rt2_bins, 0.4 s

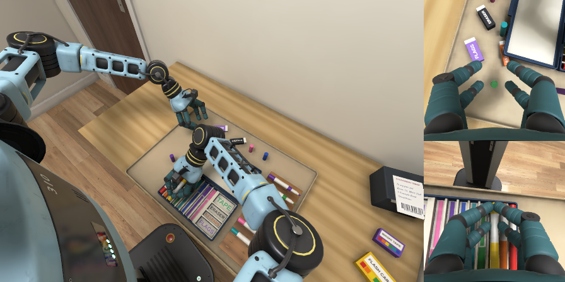R 271 78 825, -63 6 -77, -19 96 22, 0, tips 19 -8 130, 19 5 130, -19 12 131, -19 -13 132. L 488 224 856, 21 -53 -82, -93 -37 0, 36, tips 19 26 131, 19 -26 131, -19 -26 131, -19 26 131. Base. Camera 225 -176 1431, 35 43 -83, 75 -67 -3

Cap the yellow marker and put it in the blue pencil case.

0 128 128 130 128 128 128 229 128 119 129 128 140 130 128 137 130 128 119 130 128 128 118 128 128 128 199 128 124 128 128 133 128 128 132 128 128 124 128 128 128 128
